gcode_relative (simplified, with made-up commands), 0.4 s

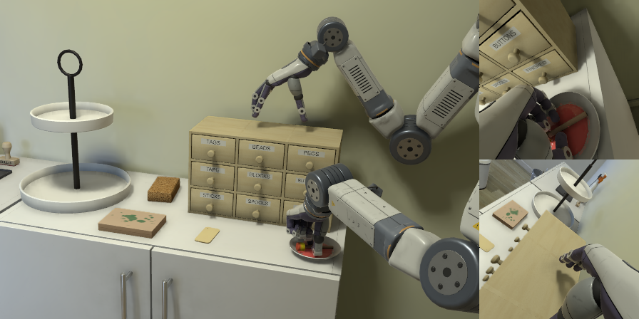R 527 -244 248, 0 0 -100, 100 0 0, 96, tips 15 -12 123, 21 106 124, 4 106 125, -13 107 122, -28 104 102. L 409 -52 3, 0 0 -100, -41 91 0, 7, tips 18 -31 106, 18 -63 108, 6 -44 72, -10 -41 62, -22 -40 57. Camera 344 998 562, 20 -92 -33, -97 -23 4

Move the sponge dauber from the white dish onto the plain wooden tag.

T2 G91 G1 X0.0 Y0.0 Z2.0 A0.0 B0.0 C0.0 S6.5
T2 M100 (index) -0.3 1.8 -0.1
T2 M100 (middle) 0.0 0.9 -0.4
T2 M100 (ring) 0.1 0.3 2.6
T2 M100 (little) -0.3 0.1 1.0
